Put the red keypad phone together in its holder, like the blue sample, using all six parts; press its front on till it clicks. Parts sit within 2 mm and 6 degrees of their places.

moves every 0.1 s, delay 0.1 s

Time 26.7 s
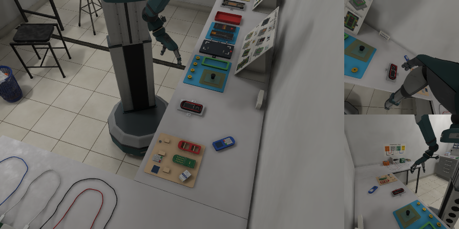C553 R502710500500600500576500435096t515488623i521606624m504606625e510580489

hold
Rm500498500
Ri498500500m500481499
Ri496500500m500456485
Ri495500500m501446462
Rm502461457
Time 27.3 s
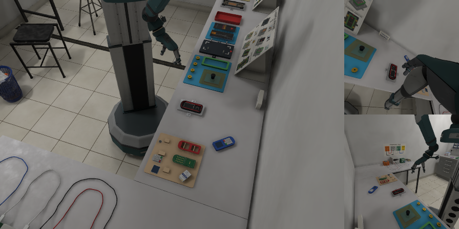C553 R502710500500600500576500435085t515488623i518605624m504571616e510580489

Ri498500500m502484470
Rm501496488
Rm500499494
Rt500501500i500499500m500500496
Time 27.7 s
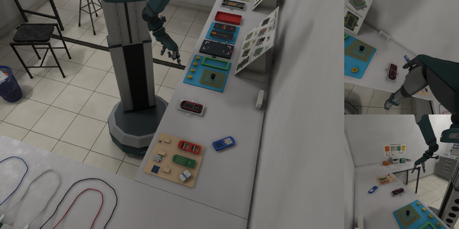C553 R502710500500600500576500435072t515488623i516605624m506544578e510580489

R506502495t500512501i500489501m500500497
R516505488t500513501i500487501
R527507479t500513499i500486495
R535507473t500511493i500486487
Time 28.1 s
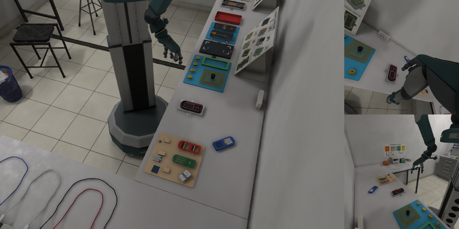C553 R506712497500600500576500436054t515500624i516593625m506544575e510579489

R540503470500500499500t500513485i500487484
R543499469t501510485i501490489
R544494468t501511489i501490495
R545490468t501511495i501491498
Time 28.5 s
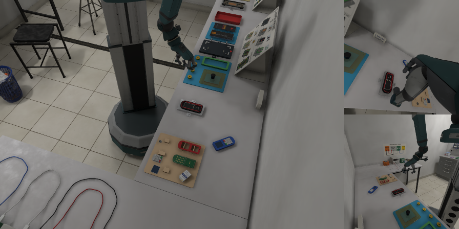C553 R523713485501600501577500436029t516515609i516575609m506544575e509574491

R545484469500500499500t501509498
R544479471t500502500i500497500
R541475474500500499500
R540471476t500499500
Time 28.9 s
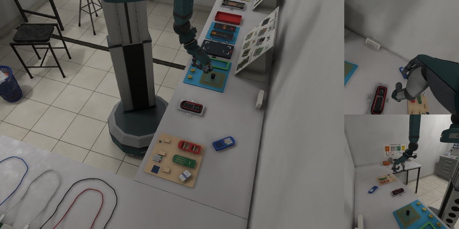C553 R543705472502600501577499436017t517523607i517568608m506544575e508565494

R538465479500499499500t500503500i500499500
R537461482t500501499i500498499
R533457486501500499500t500507498i501492497m500500497
R530454489501500499500t500503499i500497499m500500499
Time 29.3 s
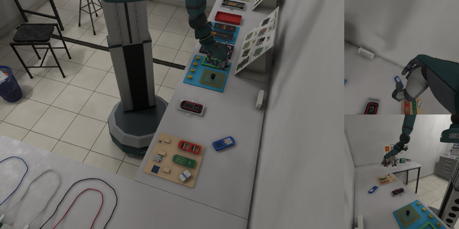C553 R557692465503600502577499437015t517525606i517566607m506544574e506559497

R524456494t501507498i501494498m500500498
R518461498500499499500t500499501i499504502m500500502
R510473500500500499500
R505487501
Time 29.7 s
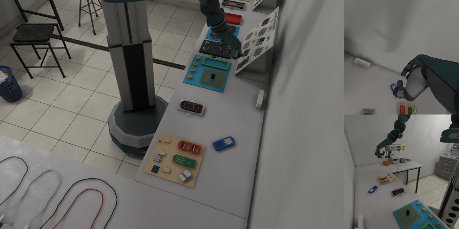C553 R566675463504600503578498437009t517529605i518564607m506543573e501549503

hold
hold
hold
R499500500 B496500494
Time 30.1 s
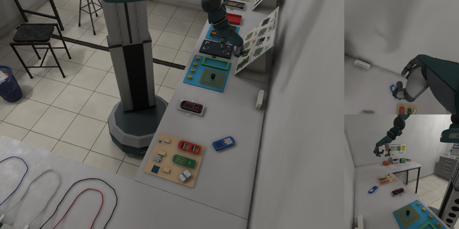C553 R566673463505600503578498437012t517527606i517567608m506544574e500547504

B488500480
B476501461
R498499501 B466502445
B461502437
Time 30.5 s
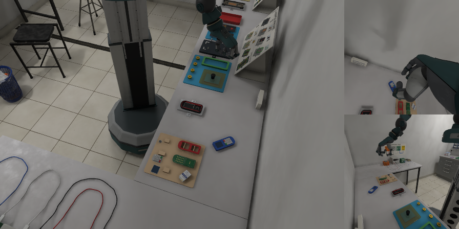C553 R558674460505600503573499431012t517527606i517567608m506544574e496547505

B461502438
B466502445
B475501459
B487500479
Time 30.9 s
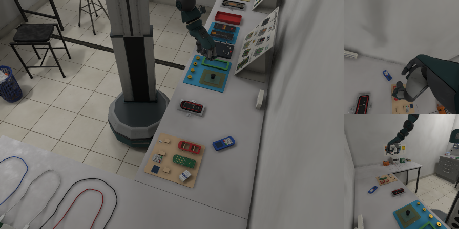C553 R537673457505600502560498420012t517527606i517567608m506544574e484547512

B500500488
R501501498 B511500479
B520500461
R499501497 B526499444
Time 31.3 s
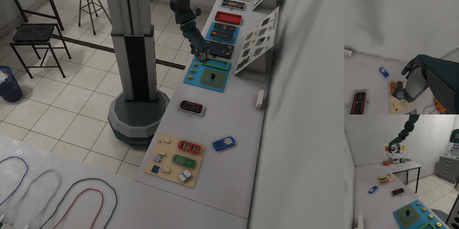C553 R530673451505600501556498417012t517527606i517567608m506544574e480547511

R498500498 B531498434
B533498430
B532498435
B527499443
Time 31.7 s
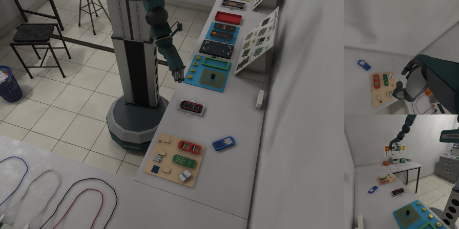C553 R504673424505600500539498408012t517527606i517567608m506544574e467547493

B521499456
B512500473
hold
R502499503
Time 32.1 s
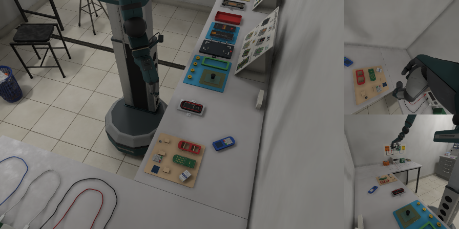C553 R486673410506600500529498404012t517527606i517567608m506544574e455547481

hold
hold
hold
R499500499
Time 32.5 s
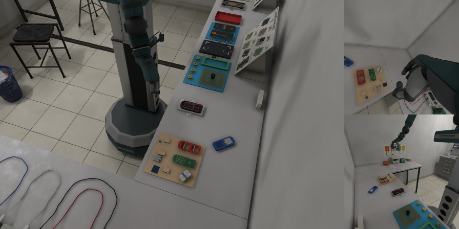C553 R487673411506600500529498404012t517527606i517567608m506544574e455547482

hold
hold
hold
hold
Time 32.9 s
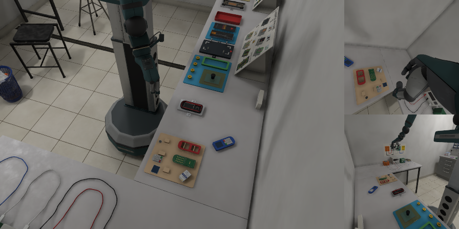C553 R487673411506600500529498404012t517527606i517567608m506544574e455547482

R500501500
R500503500e500503500
R500507500e500507500
R500511500e500512501
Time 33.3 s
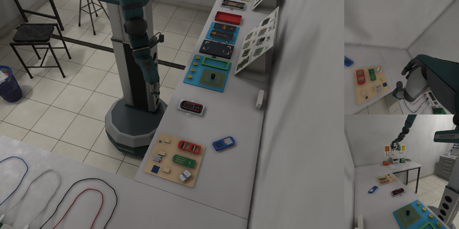C553 R487674411506600500529498404012t517527606i517567608m506544574e455548481

R500515500e500516501
R500519500e500519501
R500523500e500522499
R500526500e501525498
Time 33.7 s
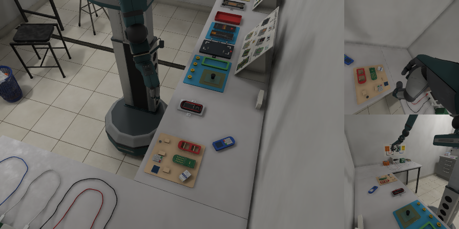C553 R487682411506600500529498404012t517527606i517567608m506544574e455556481

R500528500e501526497
R500525500e501524499
R500522500e500522500
R500521501e500521501
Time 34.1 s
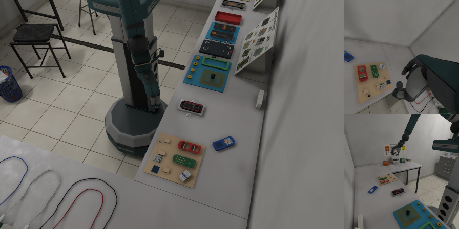C553 R487693411506600500529498404012t517527606i517567608m506544574e455566481

R499521501e500521500
R500520500e500521500
R500521500e500521500
R500521500e500522500
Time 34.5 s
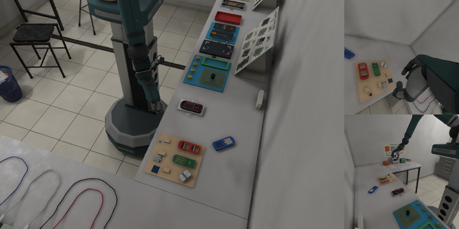C553 R487701411506600500529498404012t517527606i517567608m506544574e455573481

R500521500e500521500
R500520500e500520500
R500520500e500520500
R500520500e500521500
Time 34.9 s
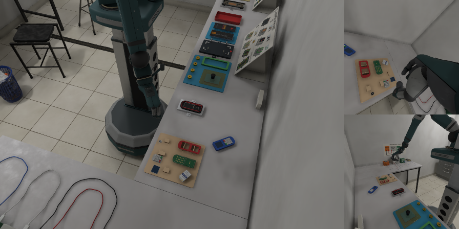C553 R487709411506600500529498404012t517527606i517567608m506544574e455581481

R500520500e500521501
R500522500e500522500
R499522500e500522500
R499522500e500522500
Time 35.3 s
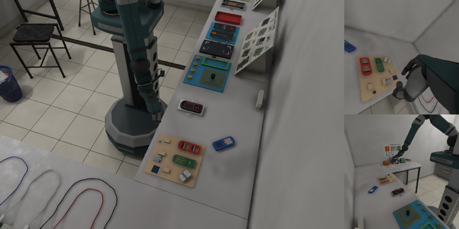C553 R487718411506600500529498404012t517527606i517567608m506544574e455590481

R500521500e500521501
R500522500e500522500
R500522500e500522500
R500522500e500522500
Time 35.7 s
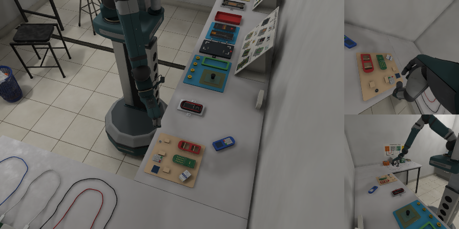C553 R487728411506600500529498404012t517527606i517567608m506544574e455602481

R500521500e500522500
R500521501e500521501
R500523500e500522500
R500522500e500522500
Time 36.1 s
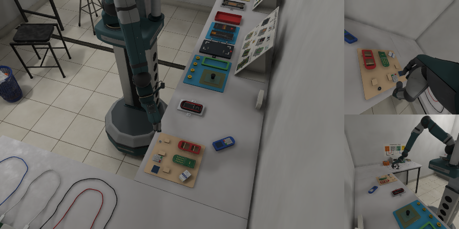C553 R487736411506600500529498404012t517527606i517567608m506544574e455608481

R500522500e500522500
R500521500e500522500
R500522500e500522500
R500519500e499520501
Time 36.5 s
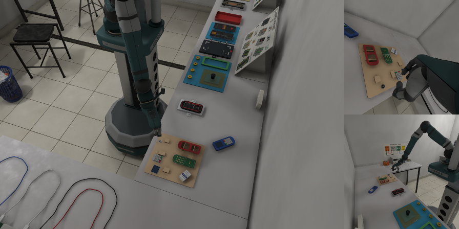C553 R487745411506600500529498404012t517527606i517567608m506544574e455617481

R500516500e499518503
R500511500e499514503
R500508501e499509501
hold
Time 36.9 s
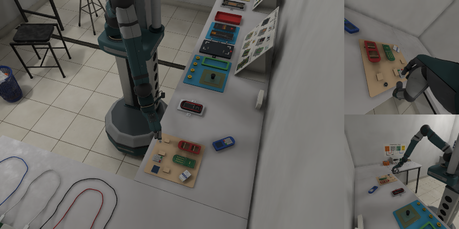C553 R487751411506600500529498404012t517527606i517567608m506544574e455625482

hold
hold
R503516501500499500500
R506531502
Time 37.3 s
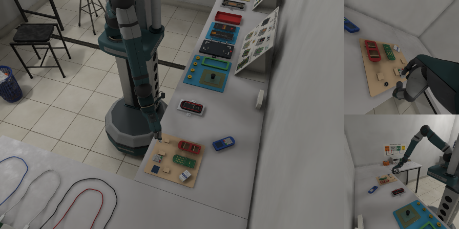C553 R487752411506600500529498404012t517527606i517567608m506544574e455625482

R506538502500499500500
R505533501500499500500
R502525501
R501518501
